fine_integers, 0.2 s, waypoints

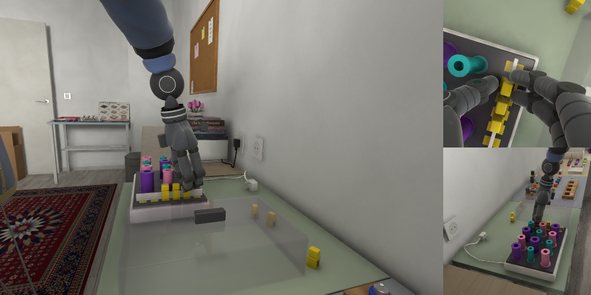R 672 -164 84, 22 8 -97, 23 -97 -3, 16, tips 0 -38 176, 15 0 171, -15 1 170. Base. Camera 556 -750 301, 32 93 -18, 95 -32 4
67179,-16363,8442,-30488,-3448,-3567,1633,0,-3820,17587,1517,3,17060,-1517,122,17035,0,0,0

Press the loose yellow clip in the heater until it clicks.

67494,-16996,10942,-30948,-3501,-1524,1588,0,-3868,17687,1517,-51,16998,-1517,47,17069,-17,6,-2
